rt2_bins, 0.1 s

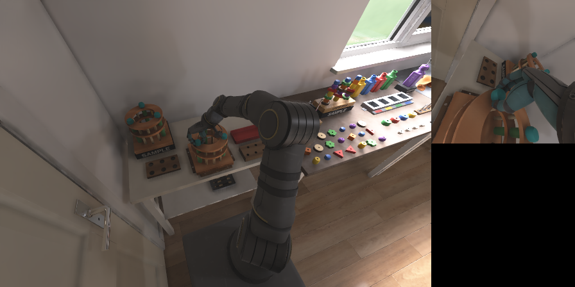R 502 38 169, 0 0 -100, 44 90 0, 21, tips 11 20 104, 21 52 105, 5 54 105. Base. Camera 12 132 742, 61 -22 -76, -34 -94 0

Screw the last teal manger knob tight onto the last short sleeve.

0 128 127 128 128 128 89 238 128 128 128 127 127 128 128 128 128 128 128 128
